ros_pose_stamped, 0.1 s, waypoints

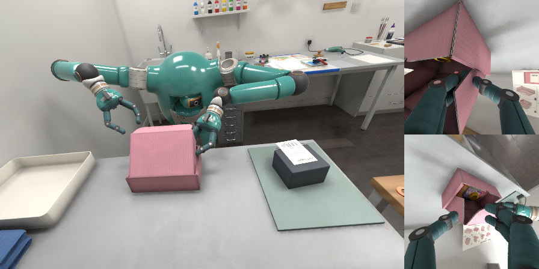R 470 -174 976, 40 56 -73, -62 75 23, 48, tips 0 -33 145, 12 32 147, -12 32 146. L 549 60 896, 72 -47 -51, 52 85 -5, 0, tips 0 9 144, 12 -8 147, -12 -6 144. Base. Camera 1035 121 1293, -83 -6 -56, 0 100 -9
right_pose: {position: {x: 0.4704, y: -0.1742, z: 0.9760}, orientation: {x: -0.278, y: 0.887, z: 0.222, w: 0.295}}
right_gripper: {position: 0.0477}
right_thumb: {thumb_x: 0.0000, thumb_y: -0.0329, thumb_z: 0.1454}
right_index: {index_x: 0.0115, index_y: 0.0318, index_z: 0.1470}
right_middle: {middle_x: -0.0115, middle_y: 0.0320, middle_z: 0.1465}
left_pose: {position: {x: 0.5491, y: 0.0603, z: 0.8964}, orientation: {x: 0.224, y: 0.840, z: -0.155, w: 0.469}}
left_gripper: {position: 0.0000}
left_thumb: {thumb_x: 0.0000, thumb_y: 0.0093, thumb_z: 0.1435}
left_index: {index_x: 0.0115, index_y: -0.0082, index_z: 0.1469}
left_middle: {middle_x: -0.0115, middle_y: -0.0063, middle_z: 0.1440}
base: {forward: 0.0000, left: 0.0000, turn_left: 0.000}

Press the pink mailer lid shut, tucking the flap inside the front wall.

right_pose: {position: {x: 0.4803, y: -0.1442, z: 1.0060}, orientation: {x: -0.368, y: 0.874, z: 0.200, w: 0.247}}
right_gripper: {position: 0.0479}
right_thumb: {thumb_x: 0.0000, thumb_y: -0.0330, thumb_z: 0.1454}
right_index: {index_x: 0.0115, index_y: 0.0319, index_z: 0.1470}
right_middle: {middle_x: -0.0115, middle_y: 0.0322, middle_z: 0.1464}
left_pose: {position: {x: 0.5498, y: 0.0621, z: 0.8933}, orientation: {x: 0.227, y: 0.840, z: -0.149, w: 0.469}}
left_thumb: {thumb_x: 0.0000, thumb_y: 0.0049, thumb_z: 0.1422}
left_index: {index_x: 0.0115, index_y: 0.0076, index_z: 0.1381}
left_middle: {middle_x: -0.0115, middle_y: -0.0034, middle_z: 0.1424}
